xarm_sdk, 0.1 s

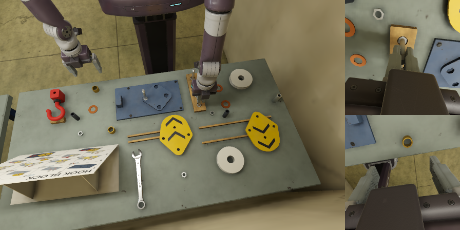R 267 -333 148, 0 0 -100, 0 -100 0, 94. L 445 133 74, 0 0 -100, -8 -100 0, 11. Base. Camera 818 -53 816, -39 6 -92, 17 99 0
right.set_servo_cartesian([267.1, -333.2, 147.8, -180.0, 0.1, 0.0])
right.set_gripper_position(850)
left.set_servo_cartesian([444.8, 133.1, 74.4, -179.9, -0.2, -4.4])
left.set_gripper_position(96)
base.move(0.0, 0.0, 0.0)

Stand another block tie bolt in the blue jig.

right.set_servo_cartesian([267.3, -333.3, 147.7, -180.0, 0.1, 0.0])
left.set_servo_cartesian([444.8, 130.9, 92.5, -179.9, -0.3, -4.4])
left.set_gripper_position(0)
base.move(-0.1, 0.1, 0.0)
